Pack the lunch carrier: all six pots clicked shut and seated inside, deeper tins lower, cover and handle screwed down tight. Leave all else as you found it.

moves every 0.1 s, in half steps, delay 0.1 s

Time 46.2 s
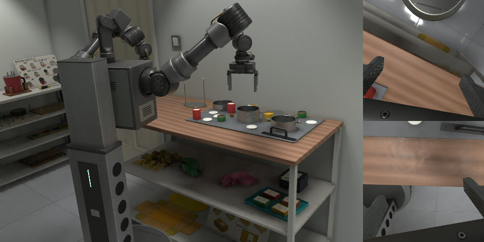C519 R568602646500600499589500455110e551519587 L452607691500600500411500545110e407523731

hold
R500496500 L500496500
R500488500e500488500 L500488500e500488500
R498476500e500474500 L500476500e500476500
R498462500e500464500 L498464500e500464500
R498452500e498456500 L498454500e498456500
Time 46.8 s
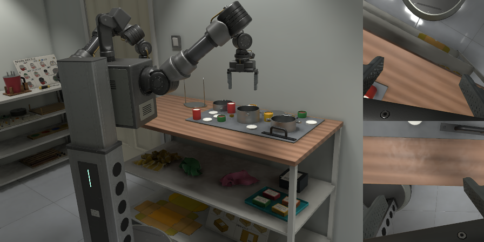C519 R568598646500600499589500455110e551515587 L453603691500600500411500545110e406519731

R500446500e496452500 L500446500e496450498
R500448500e496452500 L500448500e496452498
R500458500e500458500 L500458500e500458500
R500460500e502458500 L500460500e502460502
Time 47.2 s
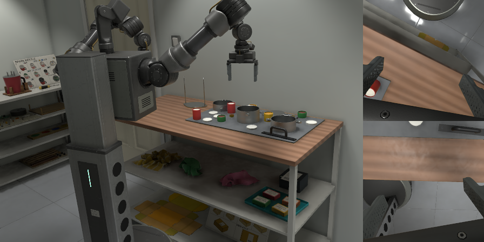C519 R568587646500600500589500455110e550505586 L452593691500600500411500545110e406509731

R500456500e500456500 L500454500e500456500
R500456500e500456500 L500456500e500456500
R498456500e500458500 L498458500e500456500
R498456500e500456500 L498456500e500456500
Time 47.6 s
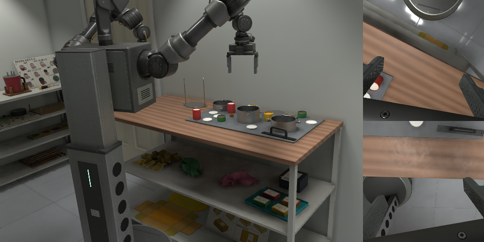C519 R568579646500600499589500455110e550496586 L453584692500600500411500545110e406500731

R500456500e500456500 L500456500e500456500
R500456500e500456500 L500456500e500456500
R500458500e502458500 L500460500e502458500
R500458500e502458500 L500458500e502458500
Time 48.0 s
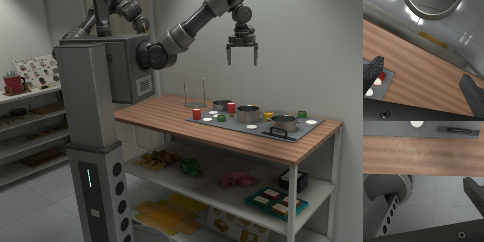C519 R568569646500600499589500455110e550487586 L452575691500600500411500545110e406491731

R500456500e500456500 L500456500e500456500
R500456500e500456500 L500454500e500456500
R498458500e500456500 L498458500e500458500
R498464500e504460500 L498466500e504462502
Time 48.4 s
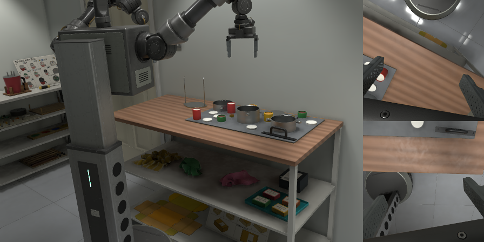C519 R568561646500600499589500455110e550478586 L453566691500600500411500545110e406482731

R500476500e506470501 L500476500e506472503
R500490502
R500498500
hold
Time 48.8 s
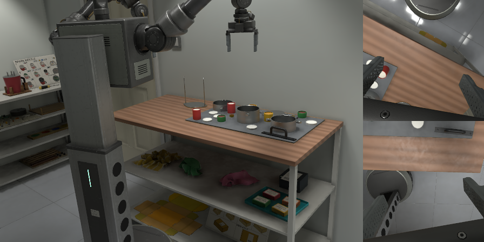C519 R568557646500600499589500455110e551474587 L453562691500600500411500545110e407478732

hold
hold
L498498500 B500500499
B500500495
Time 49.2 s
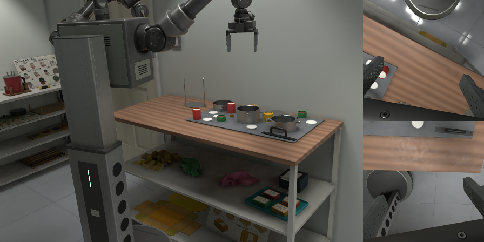C519 R568556645500600499589500455110e551474586 L452562691500600500411500545110e407478732

B501500489
B501500482
B501500476
B502500470
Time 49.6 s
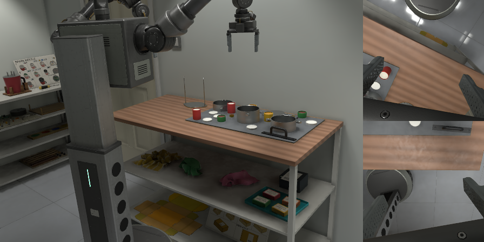C519 R569556640500600499587500451110e549474580 L455562690500600500412500548110e412478732

B502500464
R500498498 B502500459
B503500454
L500500498 B503500449
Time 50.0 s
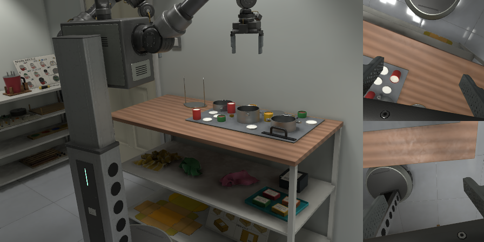C519 R570556623500600499581500442110e544474565 L463562686500600500418500558110e426478732

B503500443
R500500498 B503500439
L500498498 B504500436
B504500431
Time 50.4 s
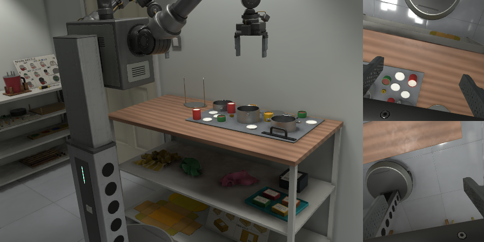C519 R569556597500600499570500429110e532474544 L474562678500600500430500571110e446478730

B505500427
B504500426
R498500500 B504500422
L498500498 B505500419
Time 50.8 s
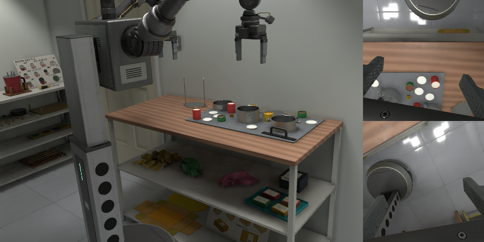C519 R560556565500600499553500415110e512475520 L486562664500600500447500585110e471478721

B505500417
B505500416
B505500414
R498498500 B505500413
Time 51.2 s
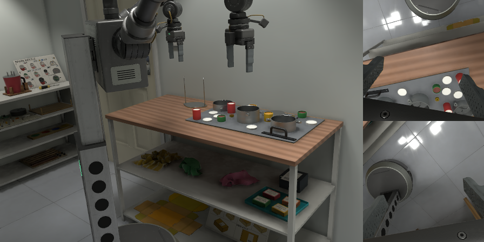C519 R543556532500600500530500405110e485475501 L495562647500600500470500595110e495478705

B505500413
B505500414
B505500415
B505500415
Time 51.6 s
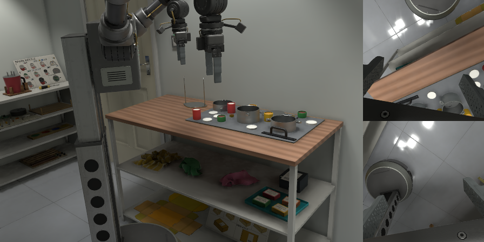C519 R516556504500600500504500400110e452475488 L500562627500600500495500600110e515478683

B505500417
B505500419
B505500422
B505500426
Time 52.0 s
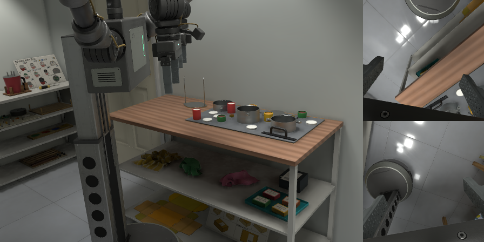C519 R489556486500600500482500402110e427475485 L500562609500600500517500599110e525478665

B504500428
B504500432
B504500438
R502500502 B504500442
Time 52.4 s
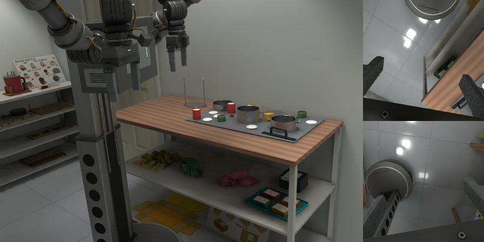C519 R455556473500600500460500409110e392475488 L495562591500600500540500592110e533478636

L502500502 B503500446
B503500450
B503500457
B502500462
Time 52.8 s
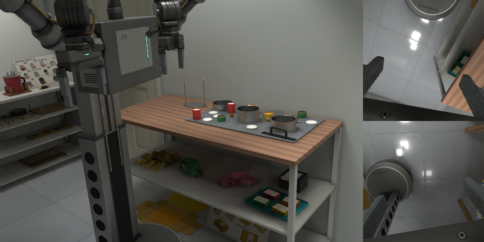C519 R432557470500600500446500416110e373475493 L490562579500600500554500584110e535478619

R502498500 B502500468
B502500473
B502500480
B501500486
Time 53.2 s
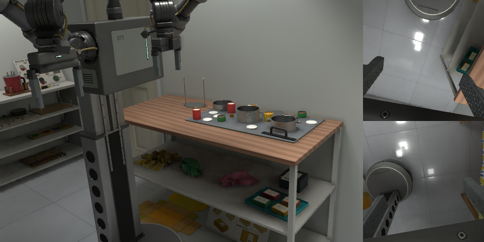C519 R418556469500600500438500422110e363474498 L486562573500600500562500579110e535478610

R504500502 L502500502 B500500492
hold
hold
hold
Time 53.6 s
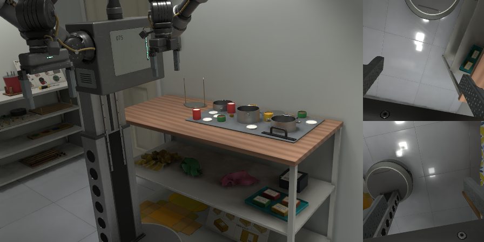C519 R415556470500600500436500423110e361474499 L485562572500600500563500577110e534478608

hold
hold
hold
hold
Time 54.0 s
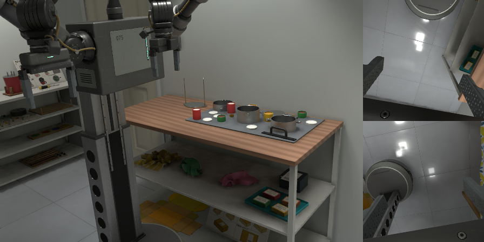C519 R416556470499600500436500423110e362474499 L485562572500600500563500577110e534478608

L513508513500490500460e509494515
L532520527500478500460e521492530
L554534545500462500460e544506542
L571544561500448500465e566524550
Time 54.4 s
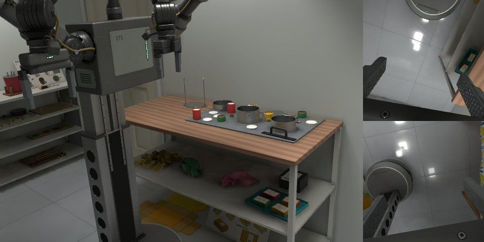C519 R415557470500600500436500423110e362474499 L491565577500600500551500586089e539478613

L584552572500440500500
L589556577500436500500
L589558579500434500500
L589558579500432500500
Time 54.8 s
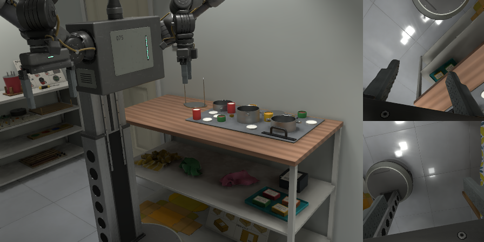C519 R416556470499600500436500423110e362474499 L509577592500600500509500600068e555487627

L589556577500432500500e555532596
L587556576500434500500e545524601
L587556576500434498500e543538602
L587556576502434498500e544556609
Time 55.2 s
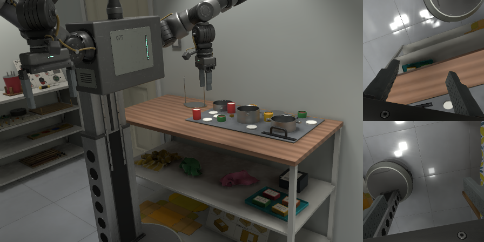C519 R416556470500600500436500423110e362474499 L527589608500600499461500592068e567495648

L591556577502434500500e535564618
L591558579500434500500e525564623
L587558578500434498500
L583558582500432498500
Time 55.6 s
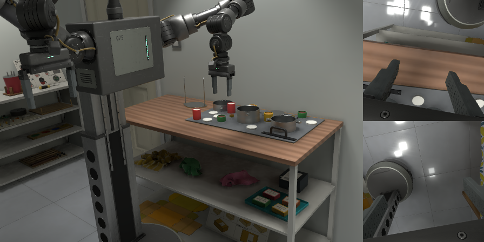C519 R416556470499600500436500423110e362474499 L546601624499600500423500564068e572509673

L570560589500430498500
L558562594500428498500
L539562602500428498500
L518562610500428500500
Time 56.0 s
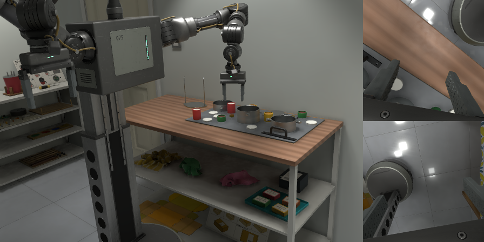C519 R416556470500600500436500423110e362474499 L558614644500600500401500517068e569522698

L495560614500428500500
L481558613500432498500
L468556611500436498500
L460554611500438500500
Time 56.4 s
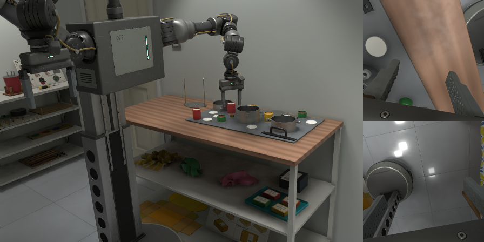C519 R416556470499600500436500423110e362474499 L555626667500600500405500468068e556533723

L454552608500440500500
L452552608502440500500e403520589
L448550608502442500500e400504581
L446548609500442500500e391494574
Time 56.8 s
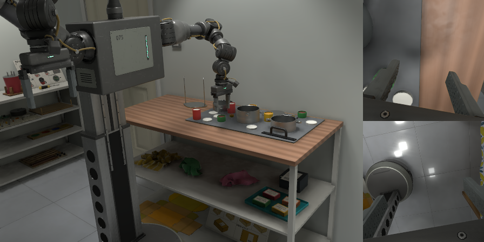C519 R416556470499600500436500423110e362474499 L546636687500600500424500435068e541537738

L446544603500446498500e392492562
L449542596500450498500e397496551
L454536582500458500500
L464530565500466500500
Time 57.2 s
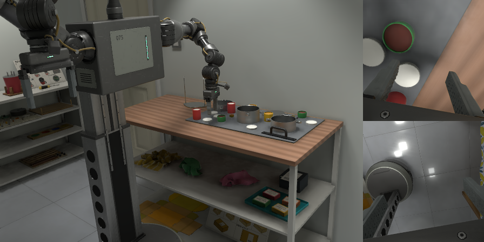C519 R416556470500600500436500423110e362474499 L534646710500600500457500410068e515536753

L476520544500476500500
L483512527500486500500
L491506513500494500500
hold
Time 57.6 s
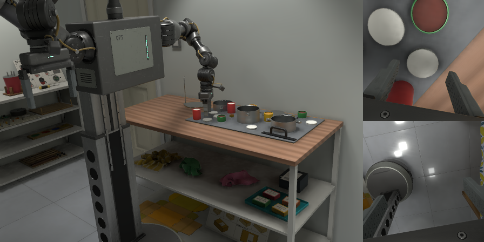C519 R416556470499600500436500423110e362474499 L530649717500600500468500405068e509536755

hold
L502500500500500500500
hold
L500508500
L498522498
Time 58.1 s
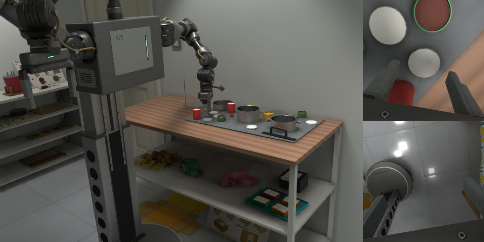C519 R416556470499600500436500423110e362474499 L530650717500600500469500405068e508536755

L498532500e511522495
L500534500
L503528506e540496486
L503520506502500498500e590464466
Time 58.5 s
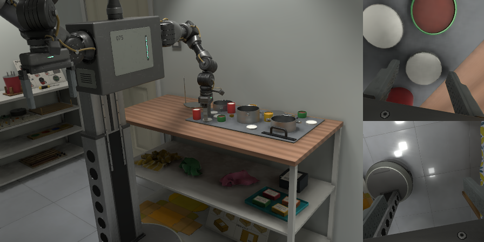C519 R416556470499600500436500423110e362474499 L530656717500600500469500405068e513538754

L498518498500500500500e598466459
L495512491e559486471
hold
L498498500
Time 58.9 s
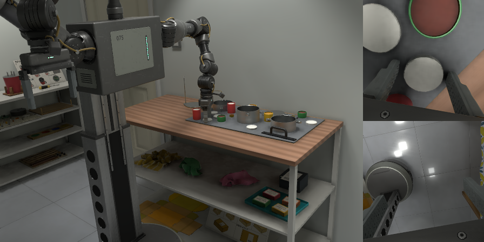C519 R416557469499600500436500423110e362474499 L530659717500600500469500405068e526534748

hold
L498500500500500500473
hold
hold
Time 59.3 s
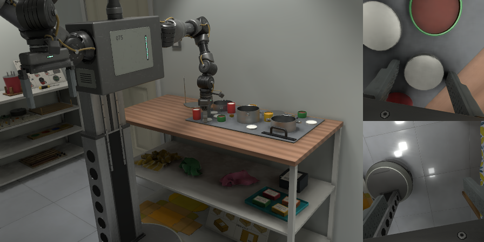C519 R416556470499600500436500423110e362474499 L530659717500600500469500405058e526534748

hold
hold
hold
L500492500
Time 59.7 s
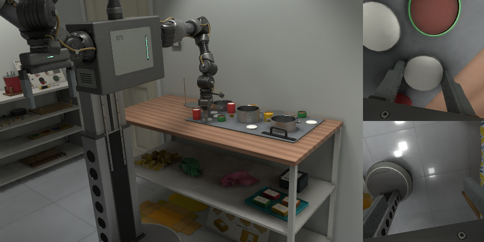C519 R416556470499600500436500423110e362474499 L529659717500600500469500405053e526534748

L502476500e487484507
L506460501500502500500e481470506
L514450497500508500500e483462506
L533446493500516500500e486470505
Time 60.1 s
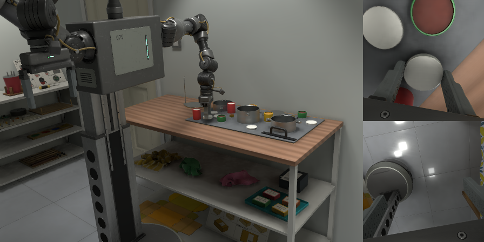C519 R416557470499600500436500423110e362474499 L531652717500600500466500406053e522529750

L558450485500526500500
L570456484500532500500
L568462484500532500500
L553472487500526500500
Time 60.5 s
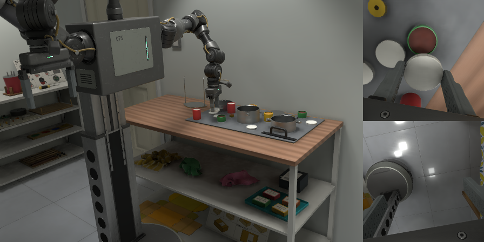C519 R416556470499600500436500423110e362475499 L543642714500600500448500414053e523525749

L537480491500518500500
L522486496500510500500
hold
hold
